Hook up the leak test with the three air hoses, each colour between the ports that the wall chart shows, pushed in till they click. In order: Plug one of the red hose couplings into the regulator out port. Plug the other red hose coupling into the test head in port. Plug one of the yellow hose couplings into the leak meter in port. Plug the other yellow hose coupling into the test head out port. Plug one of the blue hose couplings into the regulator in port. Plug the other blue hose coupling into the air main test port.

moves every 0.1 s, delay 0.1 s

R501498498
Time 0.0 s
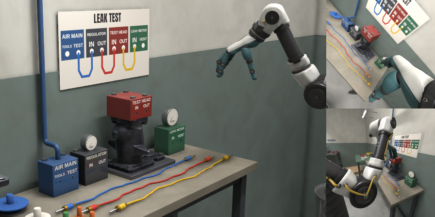C513 R562571685500600500408500538096t515488623i521606624m504606625r487607622l472604602e633583686

hold
Ri501500500r500489501l500498501
Ri502500500m501500500r500458494l502476507
Ri502500500m502500500r502437467l506446496
Rm502500500r503449447l507439468
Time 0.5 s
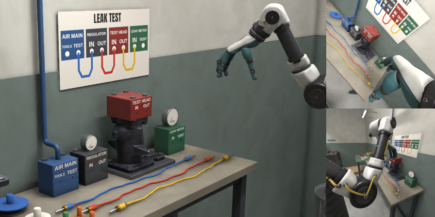C513 R562571685500600500408500538096t515488623i523605624m505606625r488562613l474577609e633583686

Rr502477457l505461455
Rl501489465
Rl500500486
Rr500500498l501500496
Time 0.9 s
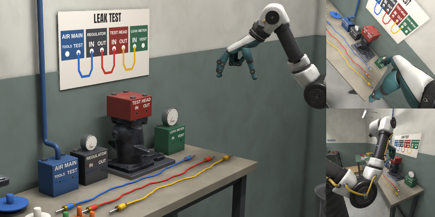C513 R562571685500600500408500538096t515488623i523606624m506606625r490539571l478538563e633583686

R500496499r500500498l501500498
R500489499r500500498l501500498e502490501
R500482498r500500498e502483501
R500479498r500500498l500500499e503479500
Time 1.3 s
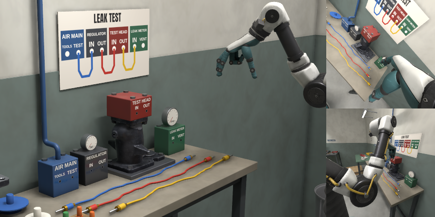C513 R562567685500600500408500538096t515488623i523606624m506606625r490539568l479538561e633580687

R501487498e504487500
Rr500501499l500501499
Rr500501499
hold
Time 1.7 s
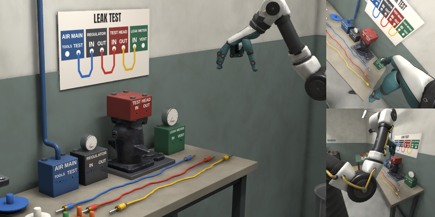C513 R562564685500600500408500538096t515488623i523606624m506606625r490540567l479539560e634577686

hold
hold
hold
B502502501
B505507504
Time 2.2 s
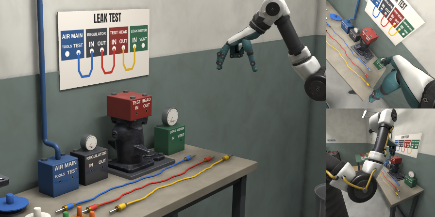C513 R562564685500600500408500538096t515488623i523606624m506606625r490540567l479539560e633577686

R499498498 B510514508
B515521511
B520527514
B524533517
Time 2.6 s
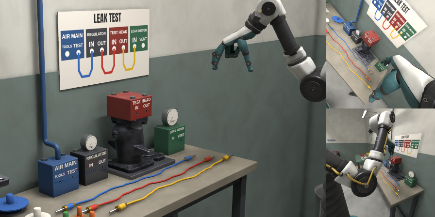C513 R554564679500600500407500536096t515488623i523606624m506606625r490540567l479539560e621577679

B528538520
B531543523
B535548525
B537552527
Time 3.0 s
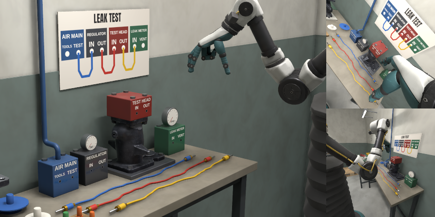C513 R531564662500600500405500530096t515488623i523606624m506606625r490540566l479539560e598577666

B539555529
B541558531
B542559531
B543561531
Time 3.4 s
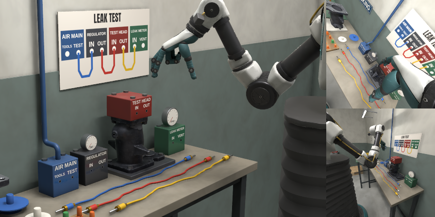C513 R502564635500600500402500522096t515488623i523606624m506606625r490540566l479539560e568577645

B543561532
B542560532
B542559531
B540557529
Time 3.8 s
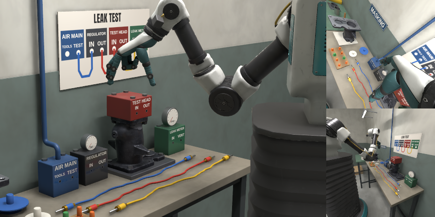C513 R473564604500600500401500513096t515488623i523606624m506606625r490540566l479539560e539577620

B539555529
B537552528
B535548525
B531543522
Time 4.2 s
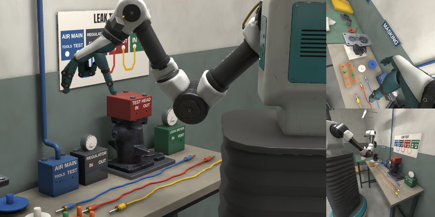C513 R450564574500600500400500505096t515488623i523606624m506606625r490540566l479539560e515577596

B527538520
B524533518
B519527514
B515521511
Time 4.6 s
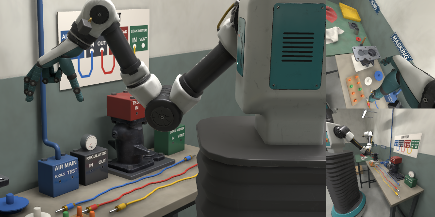C513 R436564552500600500400500499096t515488623i523606624m506606625r490540566l479539560e501576580

B510514508
B506507504
hold
hold
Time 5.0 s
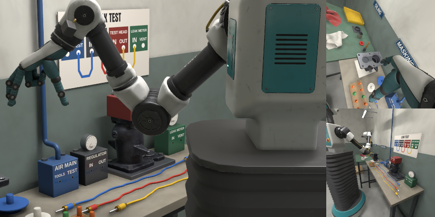C513 R431564544500600500400500497096t515488623i523606624m506606625r490540566l479539560e497576575

hold
hold
hold
R496503497494504500500t500505501i500493501m500494500
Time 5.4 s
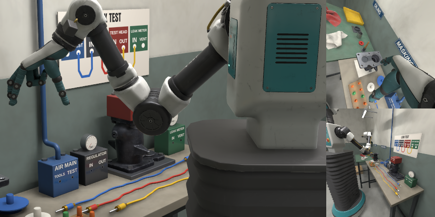C513 R432564545500600500400500497096t515488623i523606624m506606625r490540566l479539560e496577575

R492508499487508501500t500512501i500485501m500488500
R489514501479513500500t500513501i501486501m500488500
R488517502473517499500t500513500i501489500m500488500
R487518502469519498500t500512500i500489500m500488500
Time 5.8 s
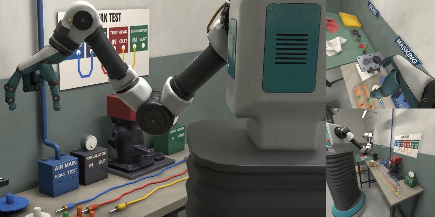C513 R428568544499598480400501510078t515500624i524591626m506594625r490540566l479539560e502577582

R487518501468520497500t500513500i500489500m500488500
R489517502467521496500t500513500i500489500m500488500
R490516503467521495500t500511500i500488500m500488500
R492515504467521494500t500510500i500495500m500489500
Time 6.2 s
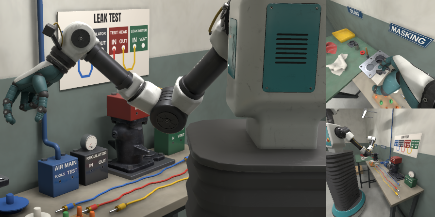C513 R423575544493580441407516533048t515516624i524577626m506579625r490540566l479539560e511578591

R493514505467521493500t500502500i500495500m500495500
R494513506468521492500t500502500m500497500
R495512506469521492500t500503499i500496499m500497499r500500499
R496511506468520492500t501518496i499490498m500491497r500500497l500500498
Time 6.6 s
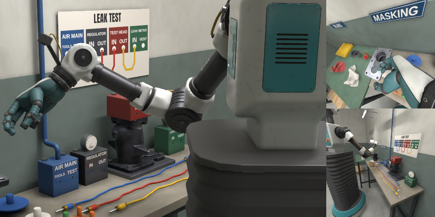C513 R419580546478548415422544545035t515521624i524571626m506571625r490540566l479539560e520580595

R497511506468520492500t500506499i500497499m500497499r500500499l500500499
R498512508467520491500t500497501i500503501m500503501r500500501l500500501
R499512508467520491500l500500501
R500512509468520491500
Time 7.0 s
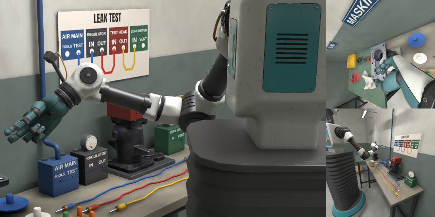C513 R417584549457512410441571538027t515527624i524568625m506569625r490540566l479539560e528583595

R501511509468520492500i500501500
R502510510467520492500
R503510510467519492500
R504510511468518492500
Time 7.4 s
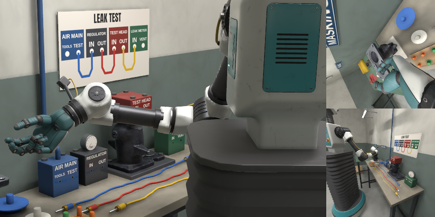C513 R416587554434481427459590515032t515523624i524570626m506571625r490540566l478539560e537586593

R504510512468518492500
R505510513467519493500
R505510514466519493500
R506510514466519494500
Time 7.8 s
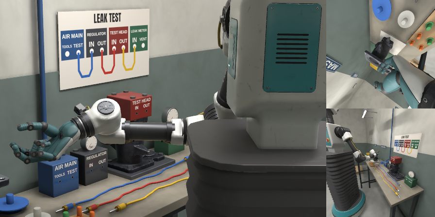C513 R417591560416464460469593481032t515523624i524570626m506571625r490540566l478539560e544590589

R506508514466519494500
R507508514466519495500
R507508514467519496500
R508508514467519497500
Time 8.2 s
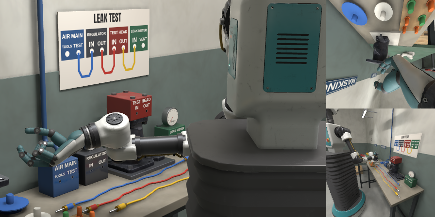C513 R419595568408462501467579448032t515523624i524570626m506571625r490540566l478539560e550593583

R508508514466519497500
R508507514466518498500
R509507514466518499500
R509507514465519499500
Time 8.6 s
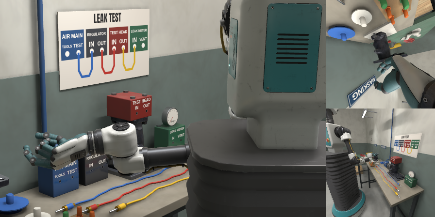C513 R422600576411475540453551427032t515523624i524570626m506571625r490540566l478539560e554596575

R510508514465519500500
R510509513466519500500
R510509512467519500500
R510509512467519501500
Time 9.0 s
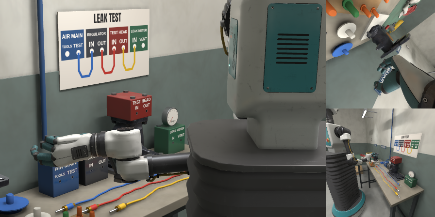C513 R427605584425503567434515426032t515523624i524570626m506571625r490540566l478539560e556597568

R511509512467520501500
R512510512467520502500
R512511512467520502500
R512512512468521502500
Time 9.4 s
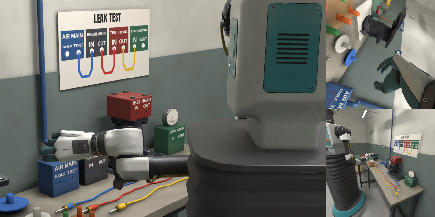C513 R432611589445536575417483447032t515523624i524570626m506571625r490540566l478539560e557598564

R513512511468522501500
R513512510469522501500
R514513510469523501500
R514514509469524501500
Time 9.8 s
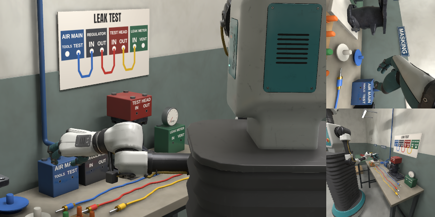C513 R438618594465567565407466485032t515523624i524570626m506571625r490540566l478539560e556599563

R514514508470524501500
R515515506471525500500
R516515505471526499500
R516515504472526498500
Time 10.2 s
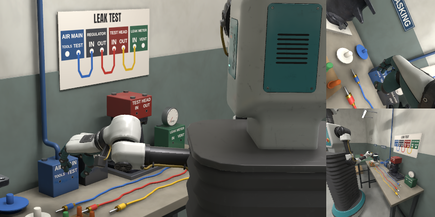C513 R445625596483590540410469531032t515523624i524570626m506571625r490540566l478539560e554598565

R516514503474526497500
R516513502478524496500
R514510500482521496500
R510507500487515496500
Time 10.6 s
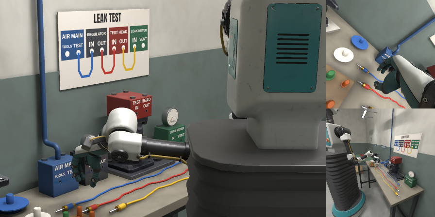C513 R452632597496599511426490567032t515523624i524570626m506571625r490540566l478539560e552597569

R507504499491510497500
R504502499496505498500
hold
hold
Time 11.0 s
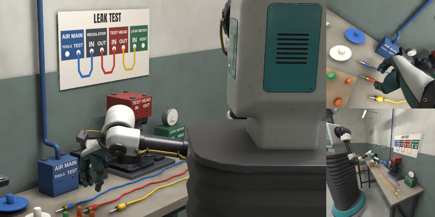C513 R455634596500600500436500576032t515523624i524570626m506571625r490540566l478539560e551597571

hold
hold
hold
R499497499
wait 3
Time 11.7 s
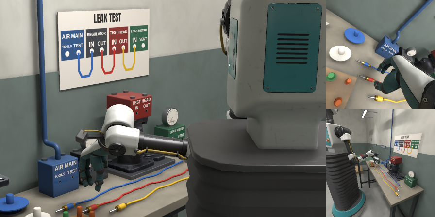C513 R455633596500600500435500576032t515523624i524570626m506571625r490540566l478539560e550597571

R501505500t500501500i500499500
R501512501500499500500m500499500
R502521502500498500500
R502525503500498500500
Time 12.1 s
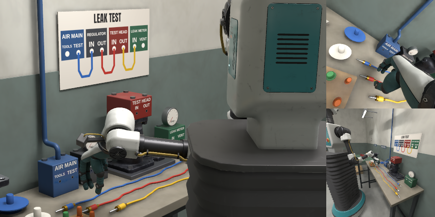C513 R455638597500600500434500575031t515524624i524569626m506570625r490540566l478539560e551597571

R502525502
R501523500500499500500
R500518499
R500513499
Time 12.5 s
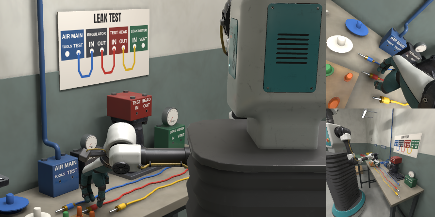C513 R456648598501600500433500574031t515524624i524569626m506570625r490540566l478539560e552597570

R500507499
hold
R500501499
hold
hold
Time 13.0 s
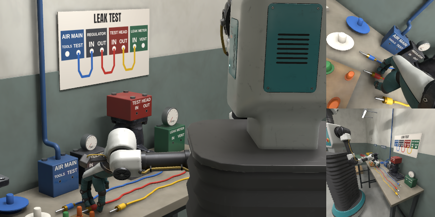C513 R456649598500600500433500574031t515524624i524569625m506570625r490540566l478539560e552597569

Rt500505500i500495500m500495500
hold
Ri500494500m500495500
Rt500506500i500494500m500495500
Ri500494500m500495500
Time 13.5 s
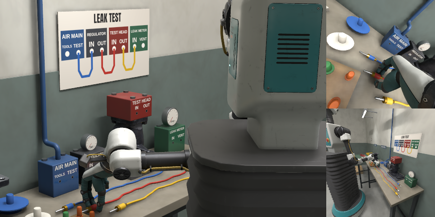C513 R456649598500600500433500574023t515527625i524564626m506564625r490540566l478539560e552597569

Rt500506500i500494500m500495500
Rt500507500i500494500m500495500
R500502499t500507500i500494500m500495500
Rt500502499i500499499m500495500
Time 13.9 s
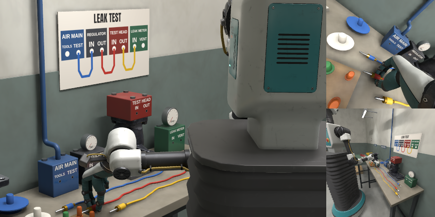C513 R456649598500600500433500574013t515530625i524557626m506558625r490540566l478539560e552597569

Rt500505499i500498499m500499500
Rt502523492i497489496m500492496r500500498l501500499
Rt505540482i495480492m499484491r500500497l501500497
Rt508551470i494474487m498478486
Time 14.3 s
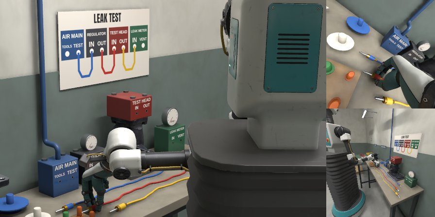C513 R456649597500600500433500574010t515532625i523556626m506556625r490540565l479539559e552597569

R500502500501500500500i497473486r500500497l501500497
Rr500500497
Ri496472486l501500498
Rt507550470i494472486m498479487r500500497l500500498
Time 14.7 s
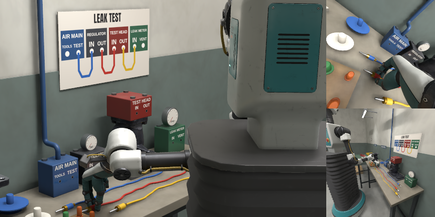C513 R455649598500600501433499574008t516533625i523556626m507554624r490540562l479539556e552598569

hold
Rr500501497l500500498
hold
hold
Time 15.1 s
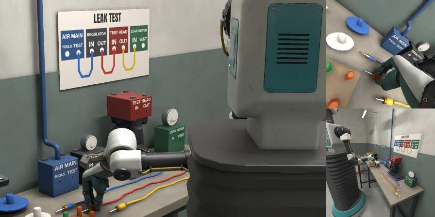C513 R455649598500600501433499574008t515533625i524555626m506554624r490540558l479539553e552598569

R500494498m499478487r500501498l500501499
R501486500499501499500
R503479509499505499500
R506478519499510499500i493472486r499501499l500501499
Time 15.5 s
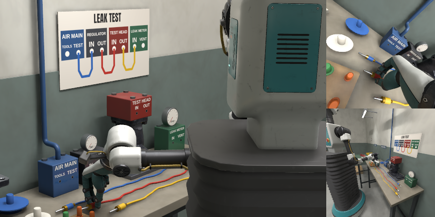C513 R456645599501600500435501576008t515533625i524556626m506554625r490541557l478540552e552597571

R509483528499515499500
R511490532499518498500
R512494533499519498500
R510495530498520499500
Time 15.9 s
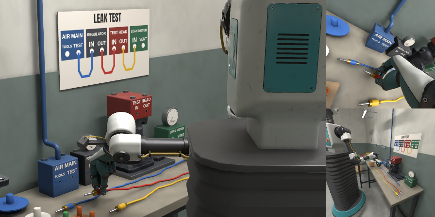C513 R460641611502600498454503589008t515533625i524555627m506554625r490542556l478541551e551593582

R509495527498520499500
R509495524498519499500
R508496521497519500500
R508497519497519500500
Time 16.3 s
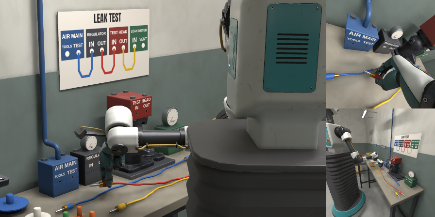C513 R464640621501600493479507598008t515533625i524555627m506554625r490542556l478541551e549590589

R507498517496520500500
R506498515496519500500
R505498513496519501500
R505498513496519501500
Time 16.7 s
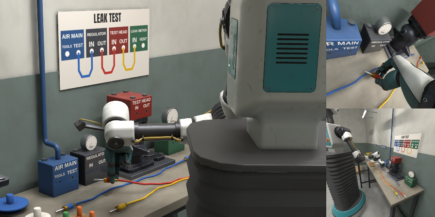C513 R466640627498599488505512599008t515533625i524555627m506554625r490542556l478541551e546587594

R506499513496519500500
R506499512496519500500
R506499511496519500500
R506499511497519500500
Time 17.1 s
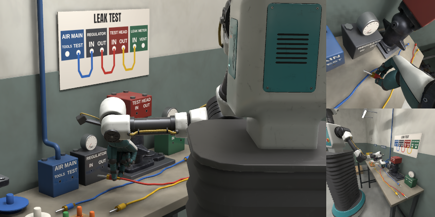C513 R468640633494598483531518593008t515533625i524555627m506554625r490542556l478541551e543584598

R505499511497519500500
R505498512497519500500
R505498512496519500500
R506498511496519500500
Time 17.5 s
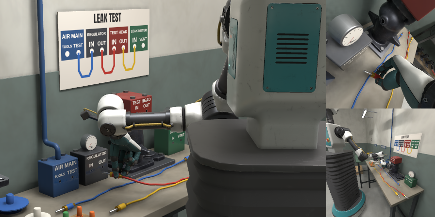C513 R470640638489597481555522581008t515533625i524555627m506554625r490542556l478541551e539581602

R505499510497519500500
R504498510498517500500
R498498510498511500500
R494498510499506500500
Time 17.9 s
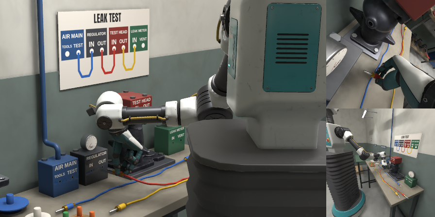C513 R471640642484597480571525566008t515533625i524555627m506554625r490542556l478541551e536578604

R493498507
R495498503
hold
R499498500
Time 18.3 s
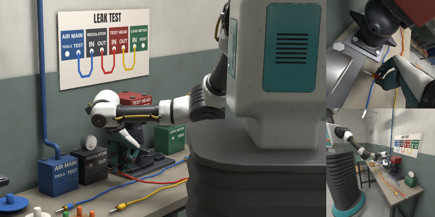C513 R468640644484597480572525564008t515533625i524555627m506554625r490542556l478541551e532578603

hold
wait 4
R501498498
hold
hold
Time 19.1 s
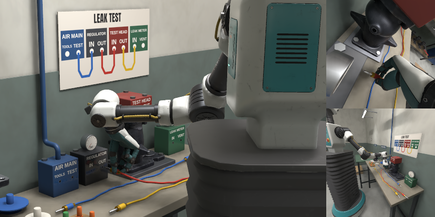C513 R468640644484597480572525564008t515533625i524555627m506554625r490542556l478541551e532578603

hold
R498498503499501499500
R495498506
R494498506499501499500
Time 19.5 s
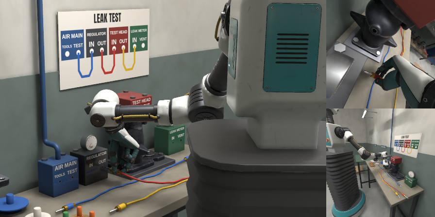C513 R468640646484597479573525563008t515533625i524555627m506554625r490542556l478541551e529578603

R495498504
R496498502
R497498502
R497498502
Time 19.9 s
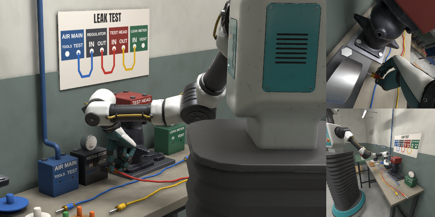C513 R466640647485597479573525563008t515533625i524555627m506554625r490542556l478541551e526577602

R498498501
hold
hold
hold
R498498501
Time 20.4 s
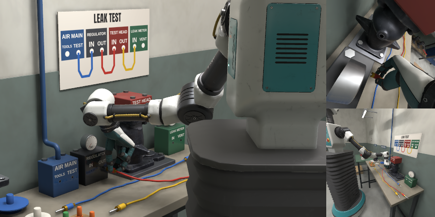C513 R465640648485597479573525563008t515533625i524555627m506554625r490542556l478541551e524577601

R495497503
R493497503
R493497503
R492496504
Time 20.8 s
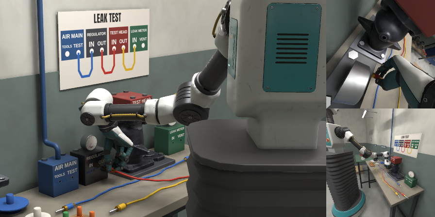C513 R463640649486597479574525563007t514533625i524555627m506555625r490542556l478541551e521576600

R491495506
R490495506
R490496505
R489495504t510551470i493471485m499476485r500501500l500501500
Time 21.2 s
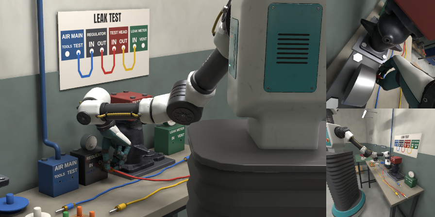C513 R462640651486597478574525562007t512534624i524556627m505555626r490542556l478541551e516575599

R487495504
R486494505
R485493506
R486494506
